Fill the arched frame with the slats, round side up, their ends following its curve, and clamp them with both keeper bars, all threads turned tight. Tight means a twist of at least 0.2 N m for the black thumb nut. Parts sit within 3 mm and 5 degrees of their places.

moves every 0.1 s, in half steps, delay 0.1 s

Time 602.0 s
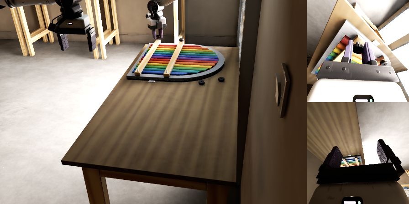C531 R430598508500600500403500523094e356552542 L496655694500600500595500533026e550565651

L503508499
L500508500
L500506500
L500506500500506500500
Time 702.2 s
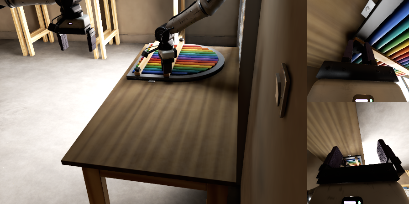C531 R430598508500600500403500523094e356552542 L506658583500600500480500598026e562559554

L502500501500498500507
hold
L500500500500500500500
hold
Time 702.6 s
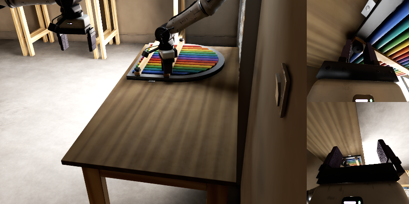C531 R431598508500600500403500523094e356552542 L507658583500600500480500598033e562559554

L498500499500470500500
L500500500500426500500
L502500501500398500500
L502500501500390500500
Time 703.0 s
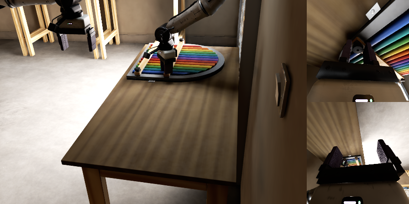C531 R430598508500600500403500523094e356552542 L506658583500600500455500589033e564560557

L500500500500390500500
L500500500500392500500
L500500500500392500500
L500500500500390500500
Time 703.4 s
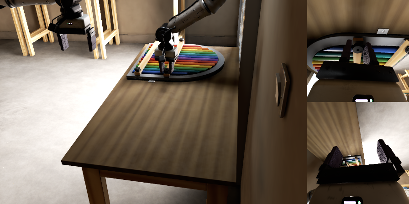C531 R430598508500600500403500523094e356552542 L507658583500600500404500527033e567560565

L500500500498390499500
L500500500498392499500
L500500500500390500500
L500500500500390500500e505502523
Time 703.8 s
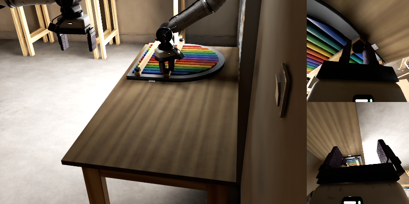C531 R430598508500600500403500523094e356552542 L507658583500600500416500446033e569561572

L500500500500392500500
L498500499500392500500
L499500502500390500500
L500500500500390500500
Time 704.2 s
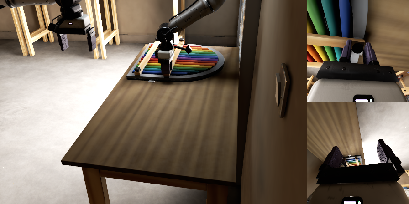C531 R430598508500600500403500523094e356552542 L507658583500600500483500401033e571561578

L500500500500390500500
L500500500500390500500
L500500500500392500500
L500500500500392500500e500506532
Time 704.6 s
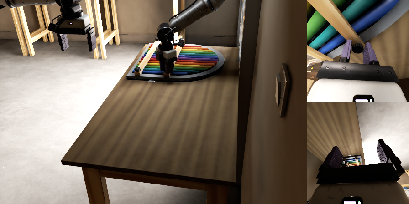C531 R430598508500600500403500523094e356552542 L506658583500600500562500422033e572562586

L500500500498390499500
L500500500498390499500
L499500502500390500500
L500500500500392500484
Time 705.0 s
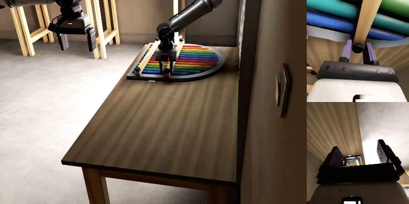C531 R430598508500600500403500523094e356552542 L507658583500600500600500494033e572564595

L500500500500420500500
L500500500500464500500
hold
hold
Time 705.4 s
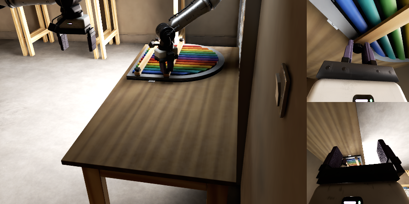C531 R430598508500600500403500523094e356552542 L506658583500600500587500549025e571565603

L500500500500530500500e503496478
L500500500500576500500
L501500498500602500490
L501500498500610500500
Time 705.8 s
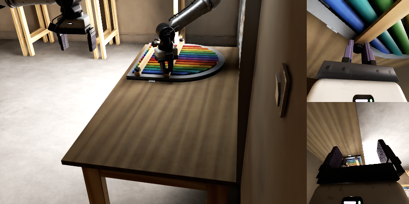C531 R431598508500600500403500523094e356552542 L506658583500600500597500524024e571564598

L501500498500610500500
L501500498500610500500
L500500500500610500500
L500500500500610500500
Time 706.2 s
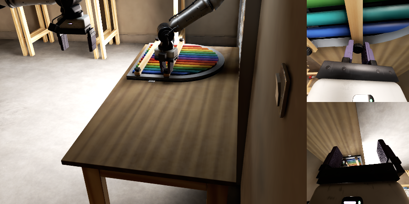C531 R431598508500600500403500523094e356552542 L507658583500600500583500445024e572563589

L500500500500610500500
L500500500500608500500e496496461
L500500500500608500500
L500500500500610500500
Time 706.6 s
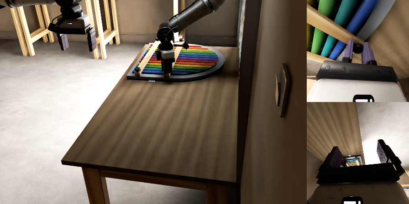C531 R430598508500600500403500523094e356552542 L507658583500600500515500401024e571562581

L500500500500610500500
L500500500500610500500
L500500500500610500500
L500500500500610500500
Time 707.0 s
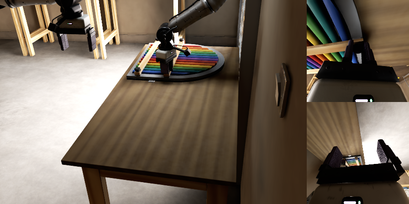C531 R431598508500600500403500523094e356552542 L507658583500600500436500423024e570561574

L499500502500610500500
L499500502500610500500e488498465
L499500502500610500500
L500500500500608500500
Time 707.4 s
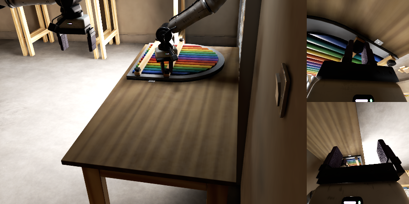C531 R430598508500600500403500523094e356552542 L506658583500600500400500496024e568560567

L500500500500608500500
L502500501500610500500
L502500501501610498500
L502500501500610500500
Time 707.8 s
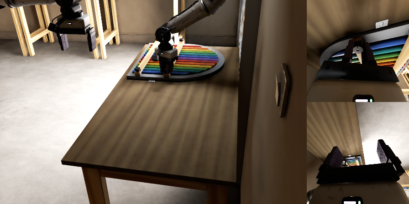C531 R430598508500600500403500523094e356552542 L506658583500600500430500571024e565560560

L502500501500580500500
L502500501501536498500
hold
hold
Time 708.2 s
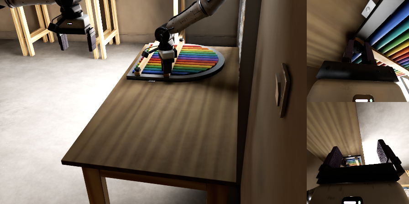C531 R430598508500600500403500523094e356552542 L506658583500600500480500598024e562560555

L502500501500498500510
L502500501500498500508
hold
hold
L498500499500490500500
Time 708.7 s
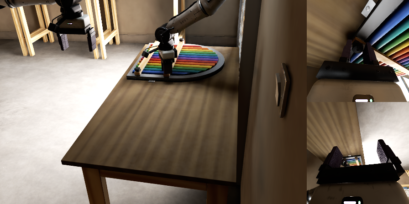C531 R431598508500600500403500523094e356552542 L507658583500600500480500598034e562559555

L498500499500450500500
L500500500500408500500
L502500501500392500500
L500500500500390500500e514502530
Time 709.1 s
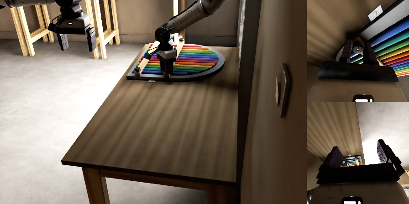C531 R430598508500600500403500523094e356552542 L506658583500600500446500584032e564560559

L498500499500390500500
L500500500498390499500
L502500501498390499500
L500500500500390500500
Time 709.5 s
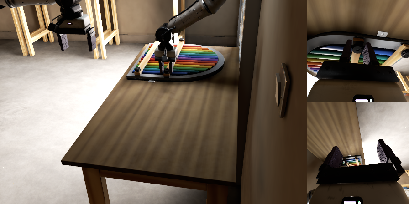C531 R430598508500600500403500523094e356552542 L506658583500600500401500516032e567560566

L500500500500390500500
L500500500500390500500
L500500500500390500500
L500500500500390500500
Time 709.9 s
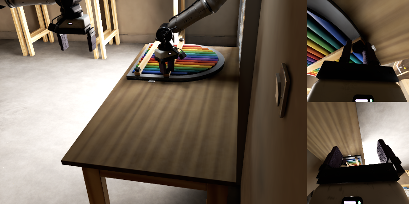C531 R430598508500600500403500523094e356552542 L506658583500600500423500437032e570561573

L500500500500390500500
L500500500500392500500e502504526
L500500500498392499500
L498500499498390499500
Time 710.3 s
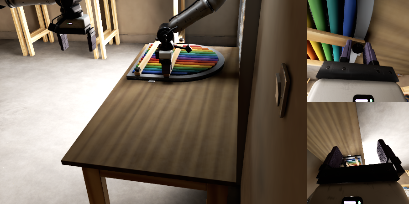C531 R431598508500600500403500523094e356552542 L507658583500600500495500400032e571562579

L499500502500390500500
L500500500500390500500
L501500498500390500500
L500500500500390500500e502504534
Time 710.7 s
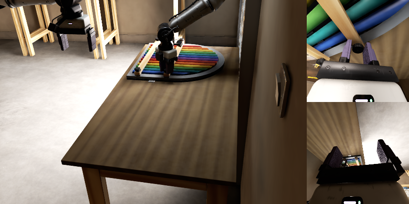C531 R430598508500600500403500523094e356552542 L506658583500600500571500430032e572563587

L499500502500390500500
L500500500500390500500
L500500500500390500500
L500500500498390499500
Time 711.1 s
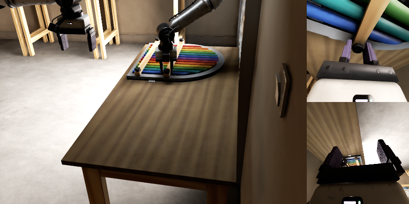C531 R431598508500600500403500523094e356552542 L506658583500600500600500506032e571564596

L500500500498390499500e491510556
L499500502500402500484
L500500500500442500500
hold
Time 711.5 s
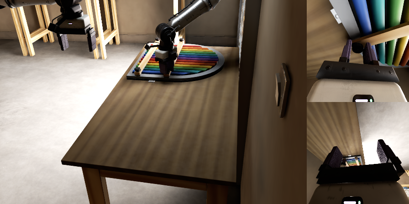C531 R431598508500600500403500523094e356552542 L507658583500600500565500576032e569566608

hold
L500500500500500500500
hold
L500500500500510500500
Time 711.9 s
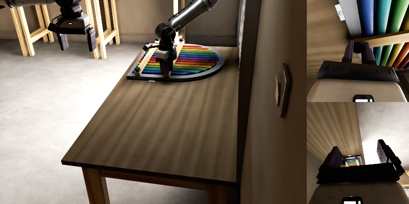C531 R430598508500600500403500523094e356552542 L506658583500600500558500582024e569566610

L500500500500548500500
L500500500500586500490
L500500500500600500500
L500500500500602500500
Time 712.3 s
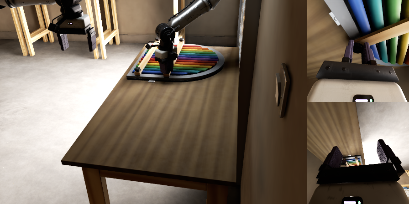C531 R431598508500600500403500523094e356552542 L506658583500600500582500557024e570566604

L500500500500602500500e505490445
L500500500500602500500
L500500500500602500500
L500500500500602500500
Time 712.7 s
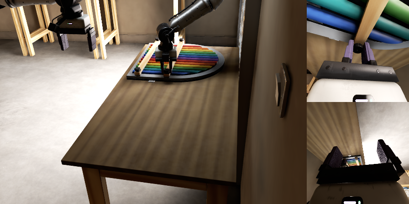C531 R431598508500600500403500523094e356552542 L506658583500600500599500483024e571564593

L500500500500602500500
L500500500500602500500
L500500500500602500500
L500500500500604500500
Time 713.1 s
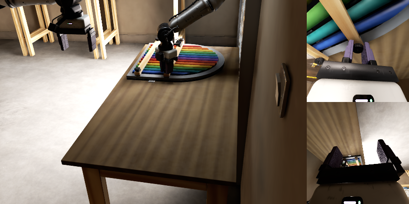C531 R431598508500600500403500523094e356552542 L506658583500600500558500419024e571563585

L500500500500604500500
L500500500500602500500
L500500500500602500500
L500500500500602500500e493498464
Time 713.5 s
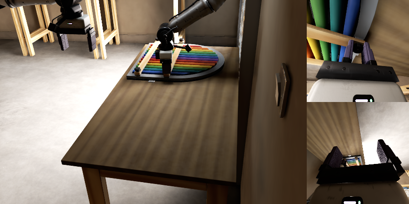C531 R430598508500600500403500523094e356552542 L506658583500600500483500401024e571562579

L500500500500602500500
L500500500500602500500
L500500500501602498500
L500500500501602498500
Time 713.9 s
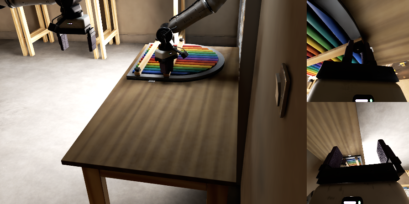C531 R430598508500600500403500523094e356552542 L506658583500600500419500442024e569561572

L500500500500602500500
L500500500500602500500
L500500500500602500500
L500500500500602500500
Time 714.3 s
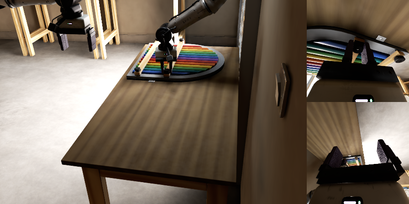C531 R430598508500600500403500523094e356552542 L506658583500600500401500515024e567560566

L500500500500604500500e482498463
L500500500500594500500
L500500500500558500500
L502500501500522500500
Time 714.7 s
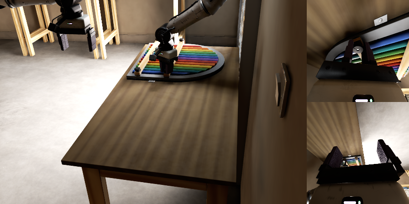C531 R430598508500600500403500523094e356552542 L506658583500600500437500578025e564560559

hold
hold
L500500500500502500510
L500500500500502500508
hold
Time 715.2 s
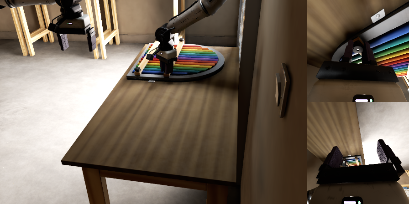C531 R430598508500600500403500523094e356552542 L506658583500600500444500583025e564560558

hold
hold
hold
L500496500
L500480500
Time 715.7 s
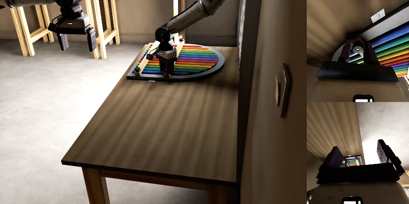C531 R430598508500600500403500523094e356552542 L506658583500600500445500583035e564560558

L501458498500500500504
L497436489
L494428473501496498500
L489444450501484498500
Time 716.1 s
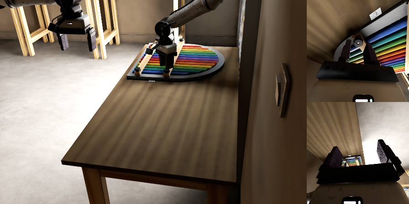C531 R431598508500600500403500523094e356552542 L506650582500600500445500584039e567555558

L483466427500474500500
L477478413500470500500
L477482407500470500500
L477484407500470500500
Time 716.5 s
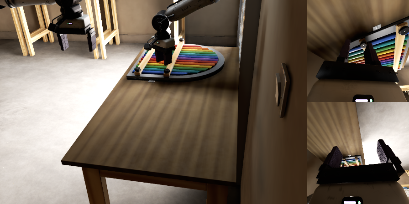C531 R431598508500600500403500523094e356552542 L503640568500600500432500573039e569548555

L479484414500472500500
L484486432498478499500
L489492455498486499500
L494496479
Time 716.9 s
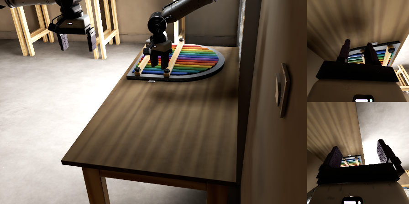C531 R430598508500600500403500523094e356552542 L499637549500600500418500558039e567546549

L498500493500498500500
hold
L500500500
hold
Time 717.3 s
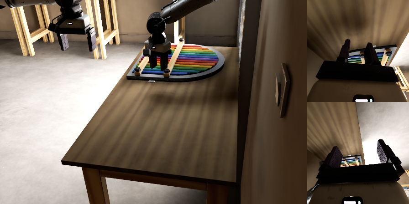C531 R431598508500600500403500523094e356552542 L498637546501600500417500555039e566546548

hold
hold
hold
hold
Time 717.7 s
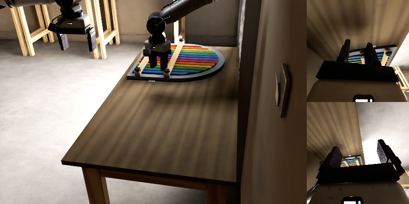C531 R431598508500600500403500523094e356552542 L498637546500600500417500555039e566546548

hold
hold
hold
hold
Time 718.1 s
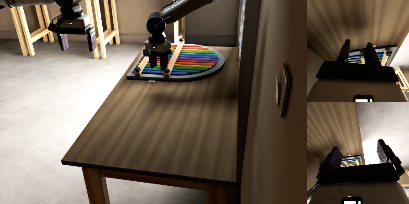C531 R431598508500600500403500523094e356552542 L498637546500600500417500555039e566546549

done
